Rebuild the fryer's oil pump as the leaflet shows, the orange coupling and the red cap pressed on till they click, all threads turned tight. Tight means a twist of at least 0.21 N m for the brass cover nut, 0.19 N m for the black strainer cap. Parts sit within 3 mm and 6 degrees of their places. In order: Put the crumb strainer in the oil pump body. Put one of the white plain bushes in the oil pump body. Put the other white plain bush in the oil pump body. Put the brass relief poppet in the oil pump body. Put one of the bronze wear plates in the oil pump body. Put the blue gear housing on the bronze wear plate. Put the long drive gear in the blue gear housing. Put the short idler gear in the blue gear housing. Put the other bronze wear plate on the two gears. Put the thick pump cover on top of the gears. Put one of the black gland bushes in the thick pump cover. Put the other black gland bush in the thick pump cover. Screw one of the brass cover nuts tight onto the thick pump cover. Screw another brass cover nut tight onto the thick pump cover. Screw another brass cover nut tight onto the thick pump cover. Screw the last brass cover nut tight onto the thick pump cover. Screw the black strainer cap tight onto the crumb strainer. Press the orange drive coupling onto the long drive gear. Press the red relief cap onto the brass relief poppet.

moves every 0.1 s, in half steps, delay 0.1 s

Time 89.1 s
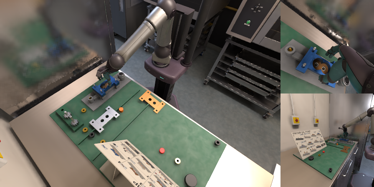C553 R449676408498600495424502565064t515507625i524586626m506586626r490540566l479539559e533582443

R480460467t500511500i500490500m500488500
R465456438t500510500i500488500m500493500
R450460411t500509500i500494500m500494500
R438466390500498500500t500503500i500493500m500495500
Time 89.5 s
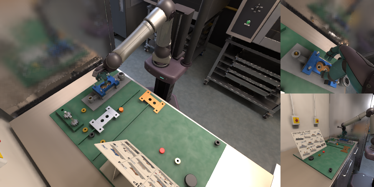C553 R444670399498600495424502565036t515521625i524572626m506573626r490540566l479539559e531584438

R433474381500482500500t500504500
R432482378500456500500t500505499i500494499m500496499r500500499
R433486381503432500500t500502500i500499500m500499500r500500501
R432490382503420500500i500501500r500500501
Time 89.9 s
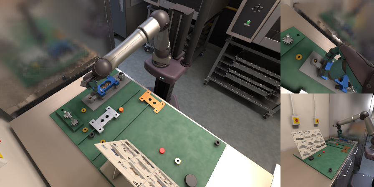C553 R434667379500600496414502550027t515526624i524567625m506568625r490540566l479539559e523591428

R432494382503414502500i500502500
R432498382503412502500
R435500385502414504500r500500499
R438502390502418504500
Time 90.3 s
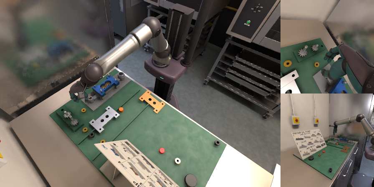C553 R423666360501600499400501505029t515525625i524569625m506569626r490540567l479539559e512598424

R445506405500428503500
R454510425500444503500
R467510447499462502500
hold
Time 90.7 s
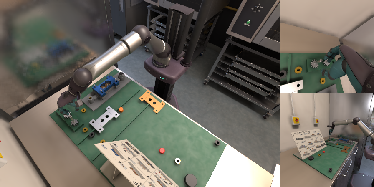C553 R415668346501600501404501471029t515525625i524569625m506569626r490540566l479539559e501607421

hold
R498500499
hold
hold
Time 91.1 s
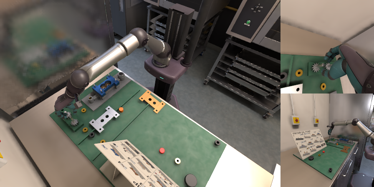C553 R414668344500600500405500467029t515525625i524569625m506569626r490540566l479539559e500608421

R499518502499500502500t500506500i500495500m500494500
R496536502
R497544500t500506500i500495500m500494500
R499538502t500505500i500494500m500494500
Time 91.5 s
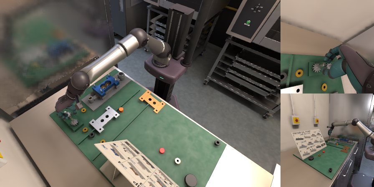C553 R414673344500600500405500467019t515530625i524564626m506563626r490540566l479539559e499609420

R500524503t500505500i500495500m500494500
R500512503t500505500i500494500m500494500
Rt500506500i500494500m500494500
Rt500506500i500494500m500494500
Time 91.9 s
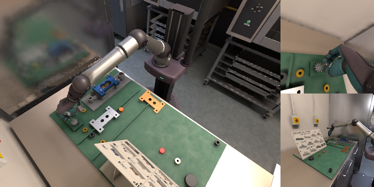C553 R414676344500600500405500467007t515535625i524557626m506556626r490540566l479539559e499609420

Rt500500499i500494499m500499499
Rt500505498i500498499m500497498
Rt501510497i499497499m500495497r500500499l500500499
Rt501511497i499498499r500500497l500500497
